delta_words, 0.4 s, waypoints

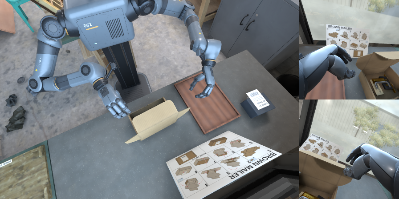R -146 584 200, 47 81 -35, 32 -53 -79, 23, tips 17 28 123, 25 67 125, 6 68 125, -15 69 121. L 188 663 313, -59 71 -39, -54 1 84, 33, tips 17 -24 124, 26 -72 125, 6 -74 125, -15 -73 121. Base. Camera 1690, -6 92 38, 100 7 0

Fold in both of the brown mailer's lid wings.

R left 28 up 1 near 30 tipaway 8 ccw 2 tipright 3 open 2t500498500i500501500m500500500r500500500 L right 2 down 1 near 11 tipaway 1 close 10t500496499i500505500m500505500r500504500 B500500500
